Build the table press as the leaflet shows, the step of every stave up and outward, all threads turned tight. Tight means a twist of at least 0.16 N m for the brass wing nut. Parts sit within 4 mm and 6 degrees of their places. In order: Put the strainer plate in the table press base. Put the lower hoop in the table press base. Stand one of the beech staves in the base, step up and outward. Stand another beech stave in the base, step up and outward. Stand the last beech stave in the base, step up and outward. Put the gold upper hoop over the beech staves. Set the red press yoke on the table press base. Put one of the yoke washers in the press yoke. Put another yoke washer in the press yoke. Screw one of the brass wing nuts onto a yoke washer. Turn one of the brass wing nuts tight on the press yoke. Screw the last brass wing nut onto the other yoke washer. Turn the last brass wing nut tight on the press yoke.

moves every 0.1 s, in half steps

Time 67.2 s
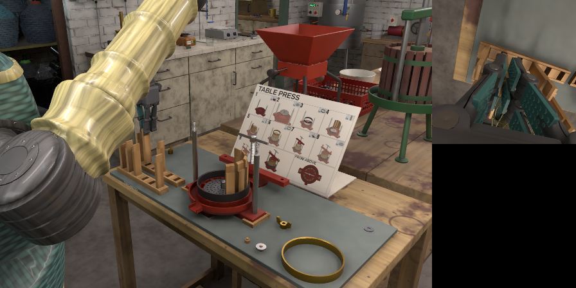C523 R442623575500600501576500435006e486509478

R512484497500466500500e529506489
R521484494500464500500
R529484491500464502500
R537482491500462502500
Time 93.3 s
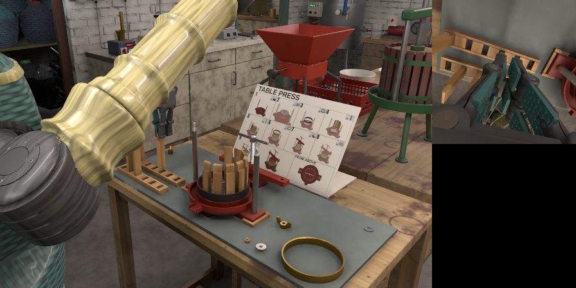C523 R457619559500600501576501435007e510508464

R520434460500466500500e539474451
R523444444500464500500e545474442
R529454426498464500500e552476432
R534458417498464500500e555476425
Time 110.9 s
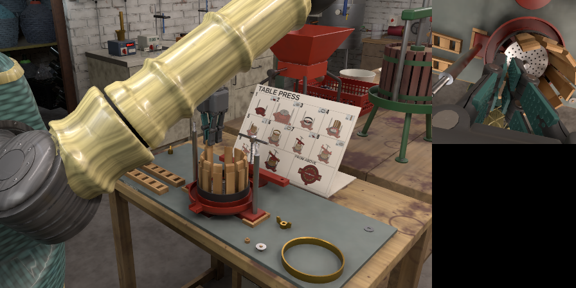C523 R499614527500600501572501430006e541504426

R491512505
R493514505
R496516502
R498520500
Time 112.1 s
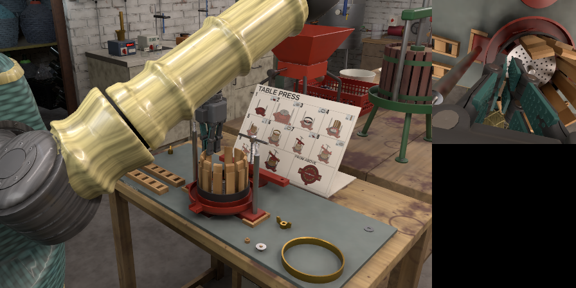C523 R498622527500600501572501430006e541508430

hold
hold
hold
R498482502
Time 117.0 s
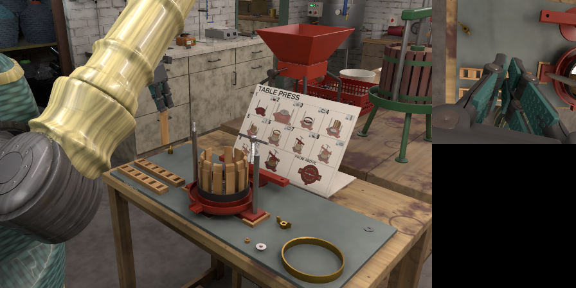C523 R460599565524596517556501417006e496491460

R582462443498512500500e548468436
R580464441498512500500e548470432
R578462439500512500500e547472430
R576464437500512498500e545474428
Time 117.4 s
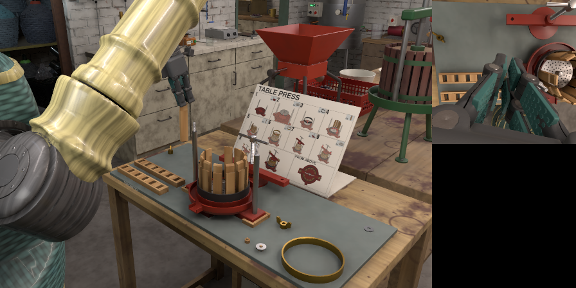C523 R478591553525596515548502412006e507484444

R574466434498512498500e541476427
R572468432498512500500e539478425
R571472430498514500500e537480425
R567478430498516500500e533482429
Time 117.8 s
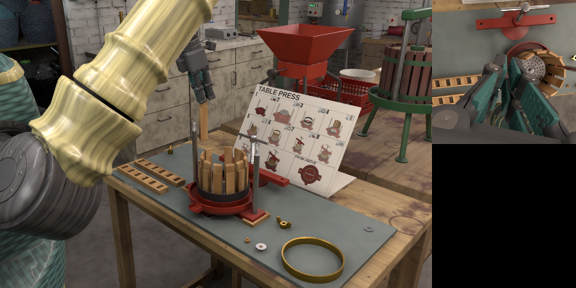C523 R494584538526596513540501408006e516479428

R556488439498516500500e524486440
R539502451500516500500e514492459
R523524470500514498500e505498486
R509546487498510500500e503508514
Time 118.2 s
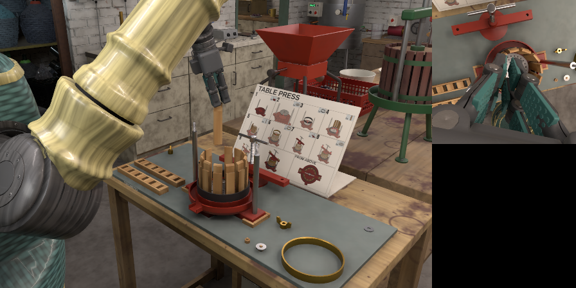C523 R504585527528596510529502404006e520477418

R502574498498504500500e503518532
R500592502e504526543
R498588500e502526540
R498572498e503524534
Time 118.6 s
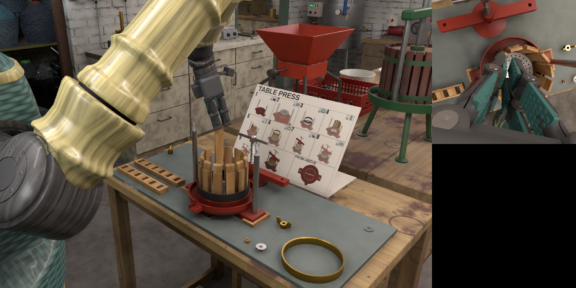C523 R504603527528596508527501404006e521482426

R498550498e504518522
R498530500
R498514500
hold
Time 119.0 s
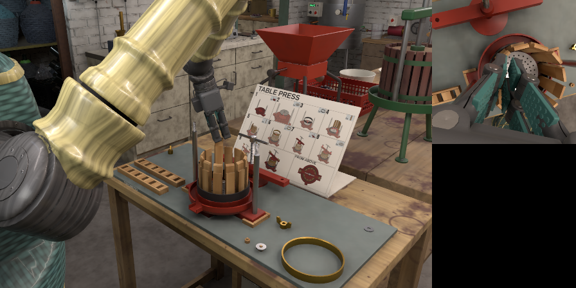C523 R504611527528596509527501404006e521485430

hold
hold
R497502510
R496506518502500500500
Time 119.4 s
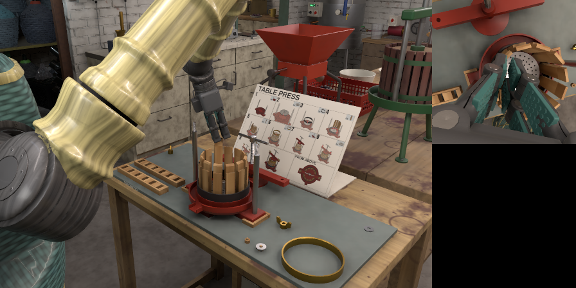C523 R504611527528596509527501404006e521485431

R497512516
R497516508502500500500
R498518502
R498522500e507512509
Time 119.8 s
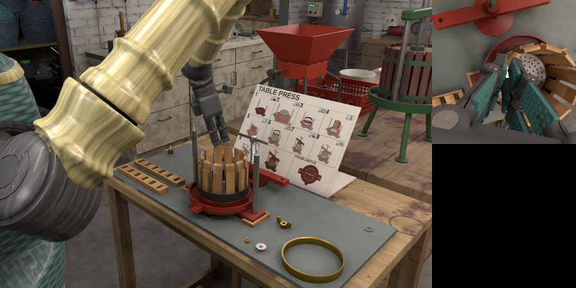C523 R503615529528596510527502404006e520486434

R500524500e507514509
R500522500
R498512500
hold
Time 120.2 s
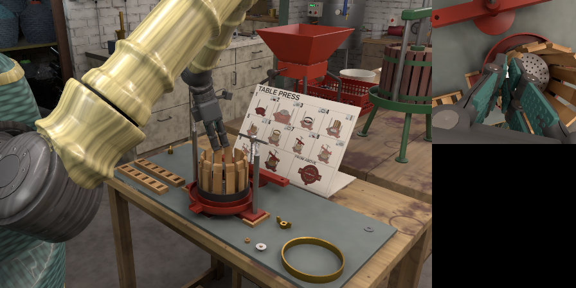C523 R503619530528596510527502404006e520488436

R500500500
hold
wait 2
R500500500500500500517
R500500500
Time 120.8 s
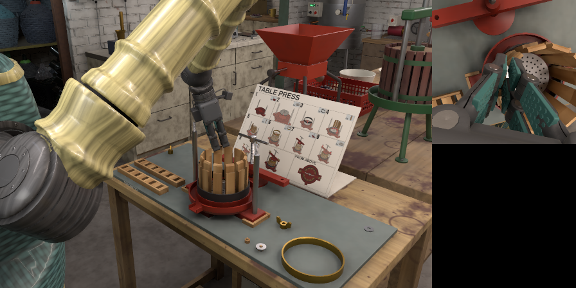C523 R504619530528596510527502404006e520488436

hold
hold
hold
hold
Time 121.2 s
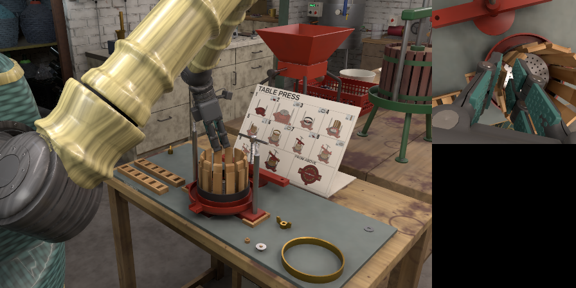C523 R503618530528596510527502404023e520488436

hold
hold
R500490500500498502500
R500468500500494502500
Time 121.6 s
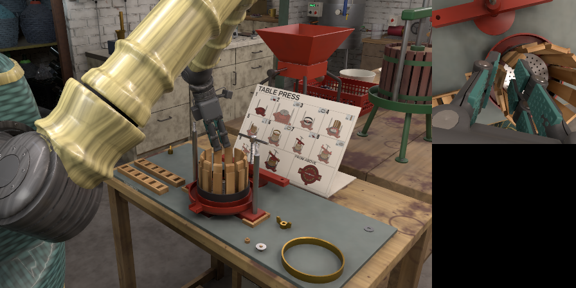C523 R504617530527596510528502404023e521488435

R512456495500488504500
R532460485497478506500e552506440
R555474471497470508500e571522424
R576490455495470508500e576528413
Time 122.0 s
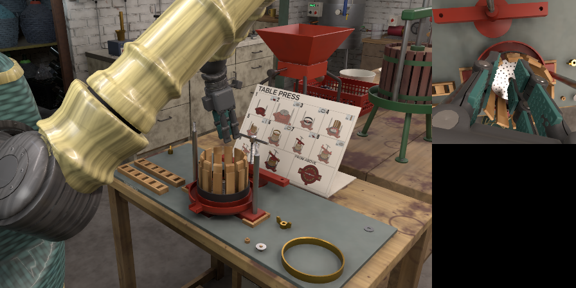C523 R513609525521597513545502411023e530489423

R583500443495472508503e573532408
R580506439495476506503e566532410
R574510434496478504500e558534411
R573514428496480504500e553534408
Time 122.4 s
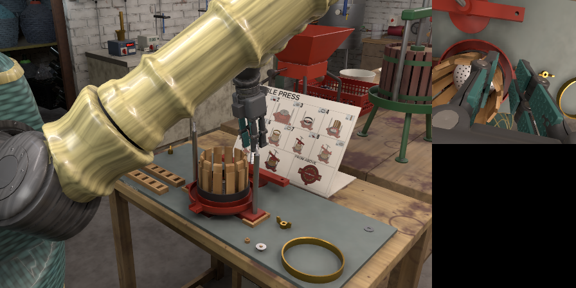C523 R530611511514598513561502421026e545496403

R571518426496482504500e547536408
R567518424496482504500e542538409
R563520421496482504500e536540409
R561518423496482504500e530538410
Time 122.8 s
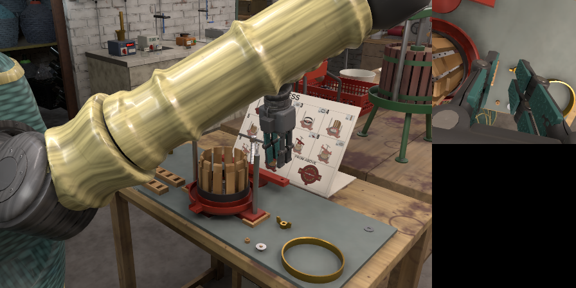C523 R545615494509599512571502430026e554505382

R562520419496484502500e528546408
R558520419496484502500
R556522417496482504500
R554522417494482503500e514548411
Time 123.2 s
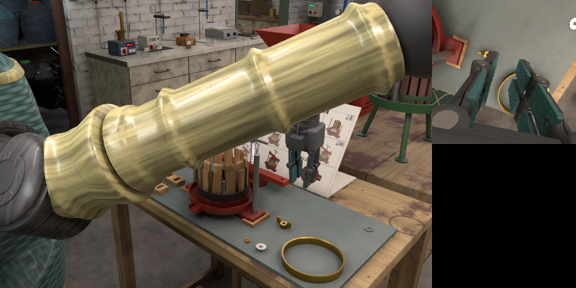C523 R559620476505599511580502440026e560515361

R552524416494482501500e512554411
R550526414494480501500e508556410
R548526414494478501500e504558414
R544528414492476501500e500560416
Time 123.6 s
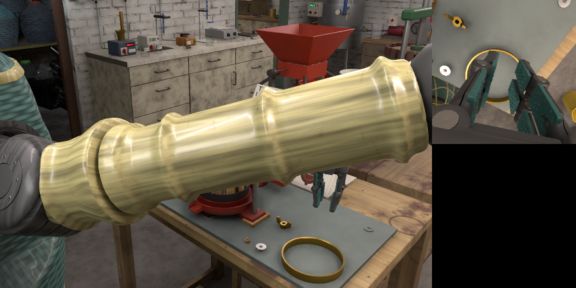C523 R570626457502600508588502453026e562528341

R539530423492474501500e498558432
R532532437492474501500e499550450
R522530454492476501500
R511524473492480501500
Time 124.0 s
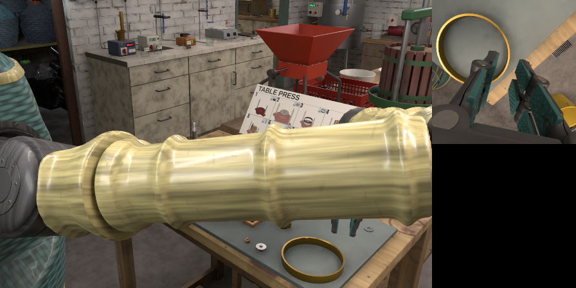C523 R576633444499600503596501471026e562540329

R503514490494486499500
R500506498
hold
hold
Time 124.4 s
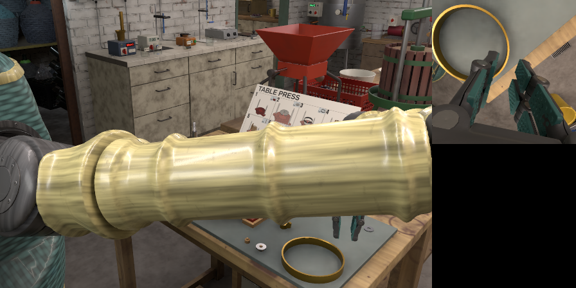C523 R576634443500600501597501475026e562540329

hold
R500520498
R503542494
R503558494e507514509
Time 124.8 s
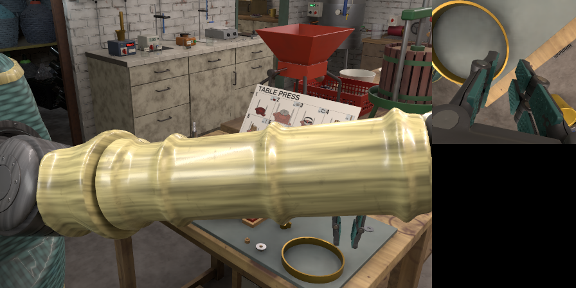C523 R577641442500600500597500475026e562540330

R501564494e509514515
R498560496e508512519
R498550500e507506515
R498534500e505504514
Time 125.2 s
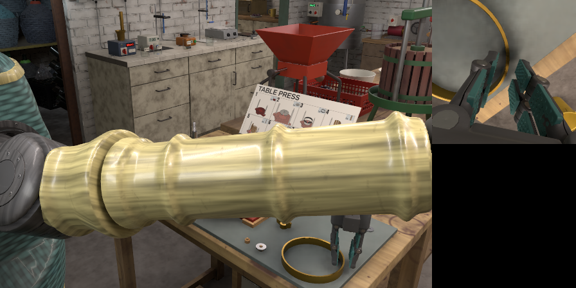C523 R577653442500600500597500475026e564543334

R498520500e503502508
R498508500e502504502
R500502500
hold
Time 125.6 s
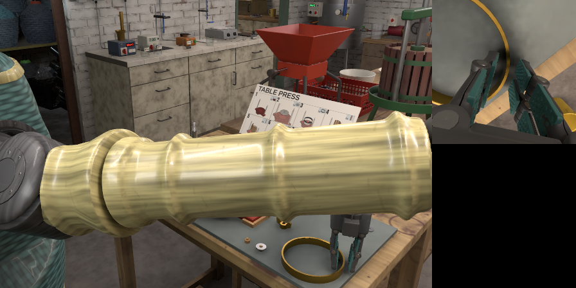C523 R577655442500600501597500475026e565543335

hold
R498498502500500500474
hold
hold
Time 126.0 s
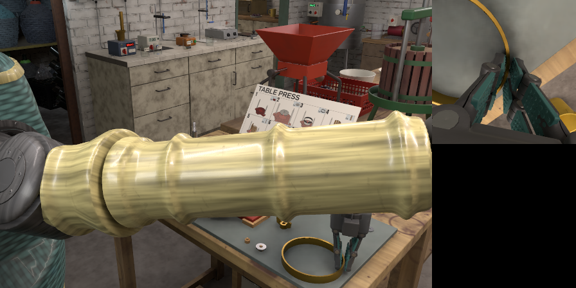C523 R577655442500600501597501475008e565543335

hold
R498494500
R498470500
R492440501
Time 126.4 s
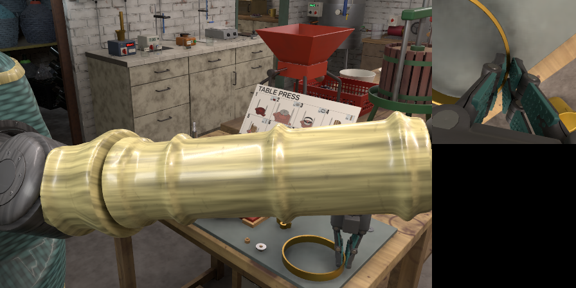C523 R577651442500600501597500475008e564543334

R471416507e488490475
R449408511e488484479
R432416518498500500500e491472491
R420426523e493462509
